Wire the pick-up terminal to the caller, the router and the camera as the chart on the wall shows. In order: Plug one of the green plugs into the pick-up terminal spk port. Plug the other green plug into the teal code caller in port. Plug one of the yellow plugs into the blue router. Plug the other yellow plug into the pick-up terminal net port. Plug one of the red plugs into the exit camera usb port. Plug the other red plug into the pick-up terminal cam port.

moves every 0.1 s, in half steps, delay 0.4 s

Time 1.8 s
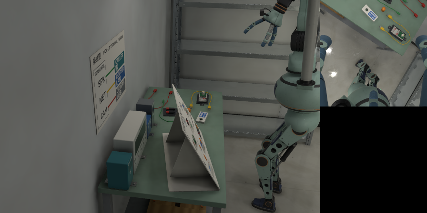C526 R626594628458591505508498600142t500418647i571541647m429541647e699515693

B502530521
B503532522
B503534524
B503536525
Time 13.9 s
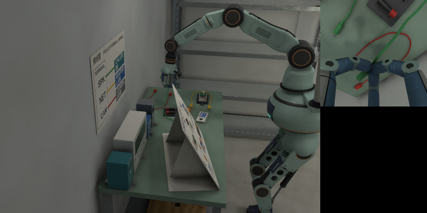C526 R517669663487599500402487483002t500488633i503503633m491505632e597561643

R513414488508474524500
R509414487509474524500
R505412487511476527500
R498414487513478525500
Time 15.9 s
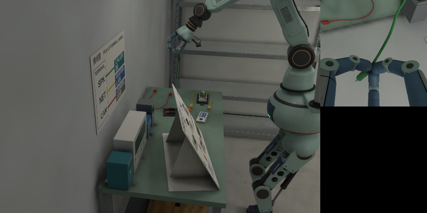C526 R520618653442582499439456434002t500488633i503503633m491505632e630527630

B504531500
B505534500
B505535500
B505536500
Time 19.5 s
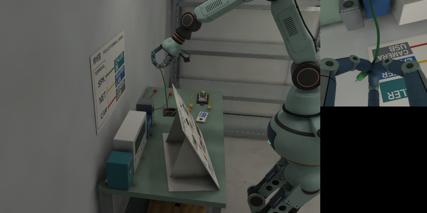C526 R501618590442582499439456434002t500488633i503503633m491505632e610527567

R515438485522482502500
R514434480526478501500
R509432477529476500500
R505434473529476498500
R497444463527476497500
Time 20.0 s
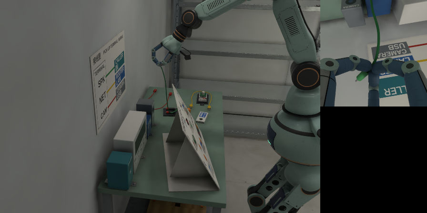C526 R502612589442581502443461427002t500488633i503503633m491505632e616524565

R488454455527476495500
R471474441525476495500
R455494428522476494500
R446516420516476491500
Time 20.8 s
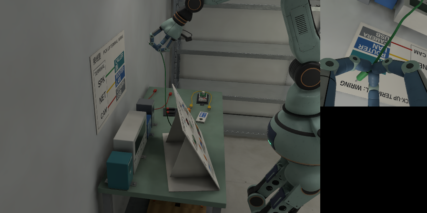C526 R497593570443581512475497403002t500488633i503503633m491505632e616523557

R465564428502480492500
R473570429500476492500
R481576431500474490500
R492578435498472487500
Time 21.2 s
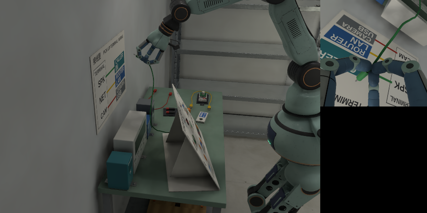C526 R486604553447584509489504401002t500488633i503503633m491505632e602531553

R503582435497470485500
R514582442497470483500
R521580447495470483500
R528578450494470480500
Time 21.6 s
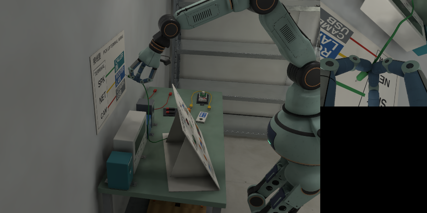C526 R481620538453588501508505400002t500488633i503503633m491505632e591540548

R533578458494470478500
R539580459494472476500
R542582461494476476500
R547586467496484477500
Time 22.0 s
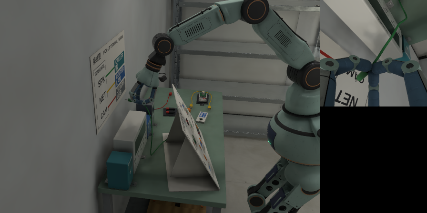C526 R485638525466593489530500405002t500488633i503503633m491505632e584547545

R545586470498496477500
R535576478503514482500
R523562488508528489500
R513548494511534496500
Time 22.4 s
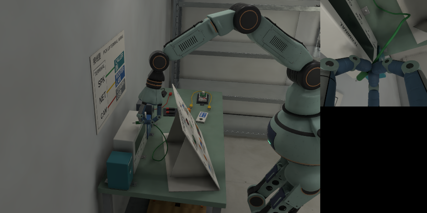C526 R494656516486597481547489413002t500488633i503503633m491505632e578556543

R509540498512534500500
R502536500512536502500m504497497
R500536502511536504500
R497542504511534506500m504498498
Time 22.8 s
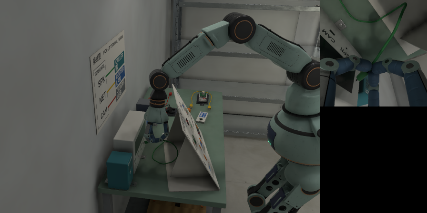C526 R501672512495599485535488407002t500488633i503503633m491505632e575562538

R495546503509530508500t500505497i494495495m504497497
R495550503507522507500i493495494m505497496
R496546501503512505500t500506497m506496496
R498526502502506502500t500506496i492494493m507496495
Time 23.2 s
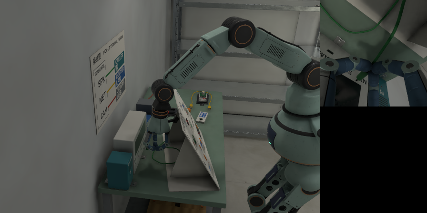C526 R502680512490599496509497400002t500488633i503503633m491505632e574566535

R500508502t500507496i491494492
R500500500m508495494
Rt500508495i490493491
R498500500i489492490m509494493
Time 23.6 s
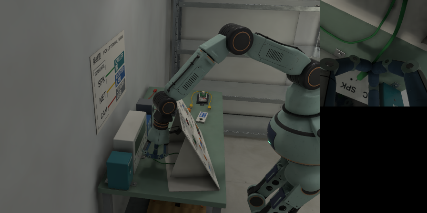C526 R501690513486599502494501400002t500488633i503503633m491505632e571571533

R491504504501500504500t500509494
R484508509500500508500i488492489m510493492
R486508507501500506500t500510493i487491488m511493491
R489502504
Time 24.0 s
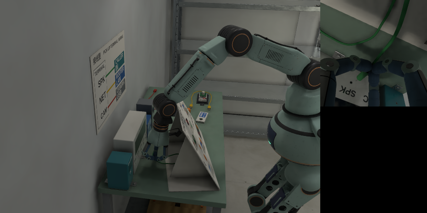C526 R500690513485599502494501400002t500488632i503503633m492505632e571571533

R491500502t500511493i486491487m512492490
R494500501t500511492i485490486m513492489
R494500501t500512492i485490485
R492500500500498500500i484489485m514491488
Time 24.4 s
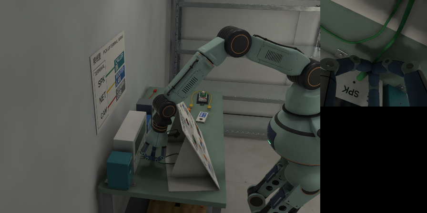C526 R498692515482598503494502400001t500488632i503503633m492505632e571573533

R491500502502492500500t500513491i483489484m514491487
R491500502504486501500i483489483m515491486
R487500504504484501500
R485500503504484501500m515490486
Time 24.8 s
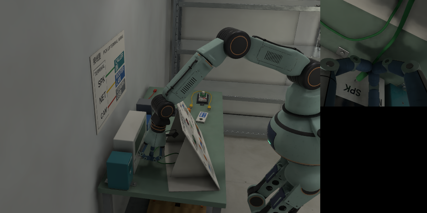C526 R496692515482598503494502400001t500488632i503503633m492505632e570574533

R485500503504484503500t500513491i482488483
R483498503504482503500i483489484m515491487
R481498502502482502500t500510493i486490487m512493490
R477498504502484502500t500508495i489492491m508494493
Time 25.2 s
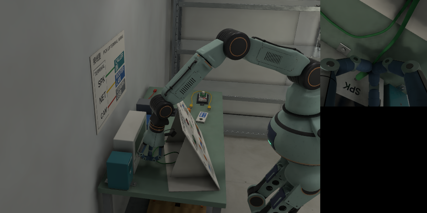C526 R494692515482598503504504400001t500489632i503503633m492505632e570575533

R475498503502488502500t500505497i492494494m505496496
R473498503502492502500t500504498i494495496m503497497
R477498502
Ri492493495m504497497
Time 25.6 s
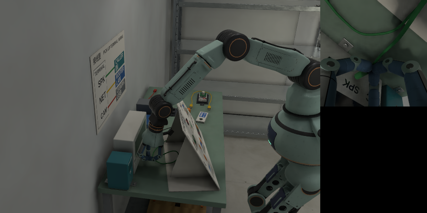C526 R494692516481598503516506402001t500489632i503504633m493505632e569576534

R480500500500498502500t500505496i491493494m505496496
Rt500506496i490492493
R482500500m506496495
R486500499t500507495i489492492m507495494
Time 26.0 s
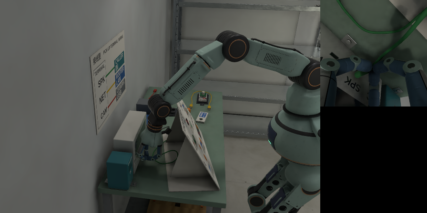C526 R492692516480598503521508402002t500489633i505505633m493505632e569577534

R494500499
R502500498t500508495i488491491m508494494
R509500496t500507495m507495494
R509500498t500504497i495495495m504498496
R506500499t500497498i505502498m496502499
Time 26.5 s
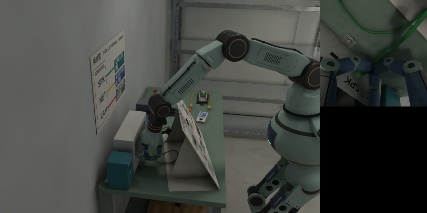C526 R493692516480598503521508402002t500489633i504504633m492505632e569576534

Rt500493499i513506499m492505500
Rt500492500i515507500m492505501
Ri514506501
Rt500498500i507503501m497502501
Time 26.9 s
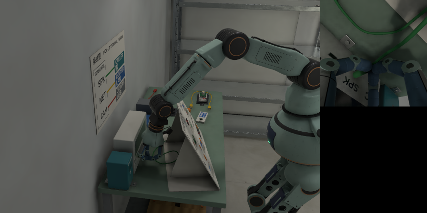C526 R493692516479598503521507402003t500487633i504504632m491505631e570574534

Ri501501501
hold
Ri498499500
hold
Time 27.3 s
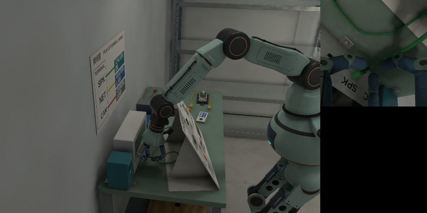C526 R494692515480598503521507403025t500480633i519510632m483509632e570574533

hold
R506478501498508500500
R513458505496516497500
R517460507494524497500
R516474511493532496500
R514486513493534496500
R512492513493536496500
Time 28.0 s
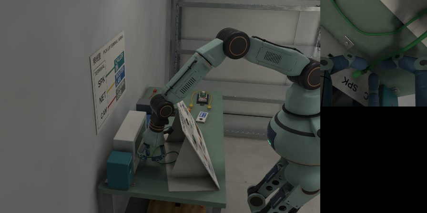C526 R495689516480598503517507402024t500480632i517510633m483510633e571570534

R510496512493536496500
R510498512493536496500
R510502512493536496500
R510504510493536496500
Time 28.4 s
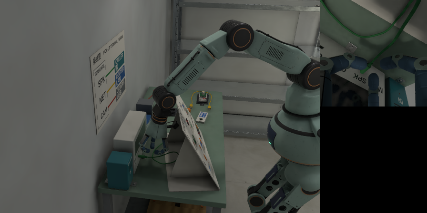C526 R498684518483598502494501400024t500480632i517510633m483510633e573566536

R508506510493536495500
R508508512493536495500
R508510510494536497500
R509510508494536497500
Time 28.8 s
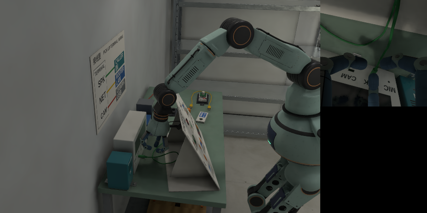C526 R501684521486599501466496406024t500480632i517510633m483510633e573565538

R507510505494536497500
R505512505495536495500
R506514503495536495500
R506514501496536497500
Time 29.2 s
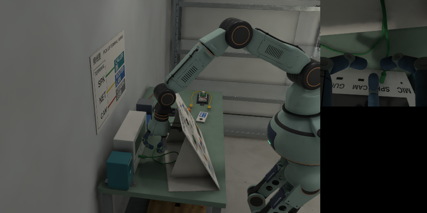C526 R503685523489599500442494419024t500480632i517510633m483510633e573566539

R505516497496536497500
R504516493496536497500
R502518488496536497500
R501518484496536497500
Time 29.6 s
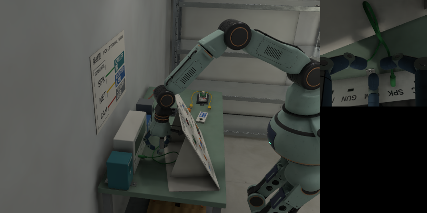C526 R504688524492600499422493438024t500480632i517510633m483510633e572567540

R497514483498536498500
R494508489498536498500
R495500505499536496500
R495490524499538494500i500501500
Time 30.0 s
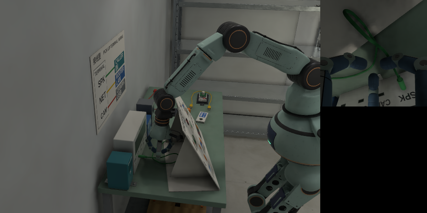C526 R505692522494600499408494462024t500480632i517510633m483510633e570571538

R499484538499536494500
R501480549499534494500
R501476557500536492500
R503478560500536492500
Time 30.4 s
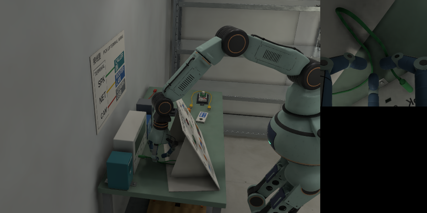C526 R504693521496600500401496490024t500480632i517509632m483510633e569573538

R503478566500536492500
R503480566500536490500
R503486566502534490500
R506494564502532492500
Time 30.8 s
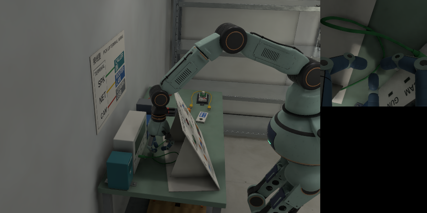C526 R504688532502600499401502517024t500480632i517510633m483510633e570570545

R504506550501526494500
R502516533501516494500
R501514515501508496500
hold
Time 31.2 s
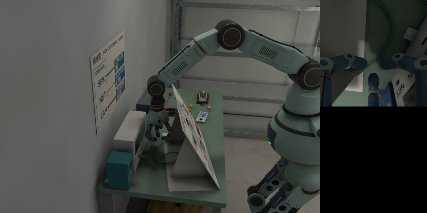C526 R505685546508600499410508542024t500480632i517510633m483510633e569570553

R500502500
hold
R500500500
hold
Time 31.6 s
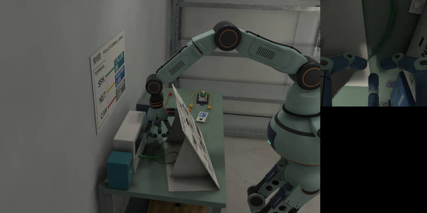C526 R506687552511599498415510552024t500480632i517510633m483510633e568572555

R498508498502498502500
R497524493501496504500
R496536489501496504500
R496538491501496504500
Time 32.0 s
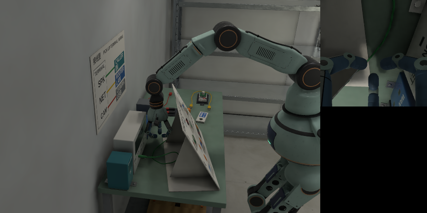C526 R506687552511599498415510552024t500480632i517510633m483510633e568572555

R497536493
R499528496500498502500
R498524498
R500524500
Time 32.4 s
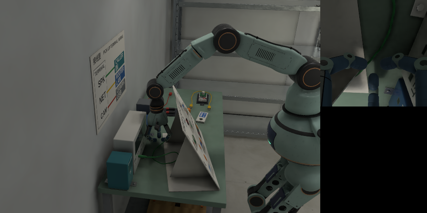C526 R505694551508600499413507549024t500480632i517510633m483510633e567576554

R500518500
hold
hold
R500502500
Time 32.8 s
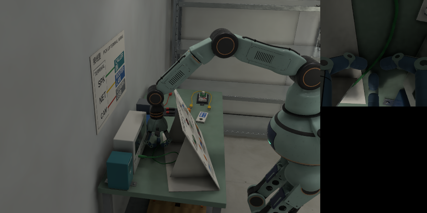C526 R505700550507600499413507549024t500480632i517510633m483510633e565580554

R498502502t500505500i496497500m504498500
hold
Rm504498500
Rt500504500i496498500m504498500
Rt500504500m504498500
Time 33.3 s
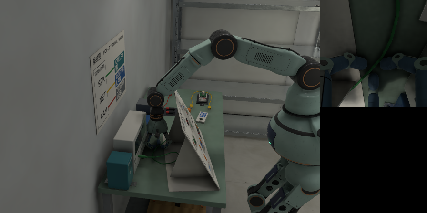C526 R504700550507600499413507549023t500480632i517510632m483509633e565581554

Rt500504500i496498501m504498500
Rt500504500m504498500
Rt500504500i496498500m504498500
Rt500505500i496497500m505497500
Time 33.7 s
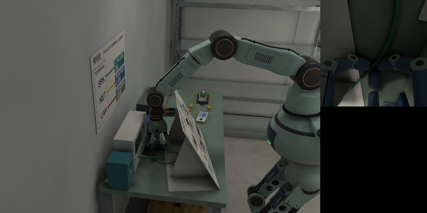C526 R504700550507600499413507549012t500486632i512507632m488507632e565581554

Rt500505500i495497500
Rt500501499m501499499
Rt500504497i496498497m504497497
Rt500506496i493496495m508495495
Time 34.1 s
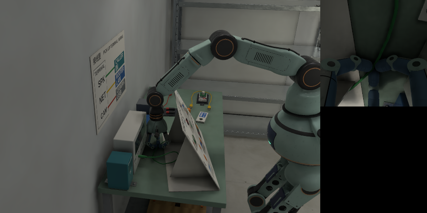C526 R504700550507600499413507549006t500490633i510506633m491505633e565581554

Rt500507496i493496495m508495495
R502500500
R502488500501498504500
R500472502500494508500
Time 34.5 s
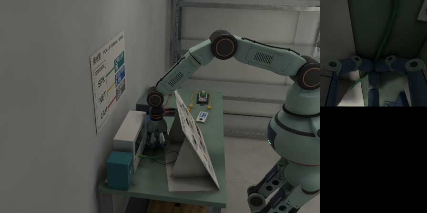C526 R504700550507600499413506549003t500490634i508505633m492505634e565581554

R499454504500490508500
R501446506501486506500
R500438510500482502500
R503438517499482496500
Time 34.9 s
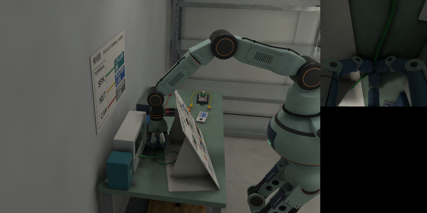C526 R504699551505600500412505548001t500492633i508505633m493505633e566577554

R503442525498482487500
R504450531497482483500
R508464542496488481500
R512474555497494483500
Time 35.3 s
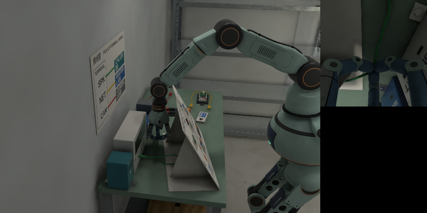C526 R504686552502600500407502537001t500492633i508505633m493505633e570567555

R515488566498500487500
R518496573500506492500
R520504573500510498500
R519508567504510503500
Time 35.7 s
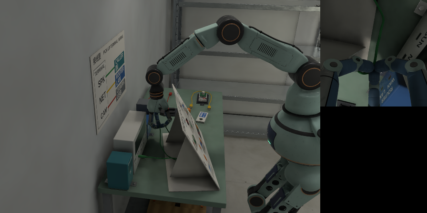C526 R506676560514599498405514527000t500492633i508505633m494504632e571568560

R514508552503508505500
R511508535503508505500
R505504517
R501500506
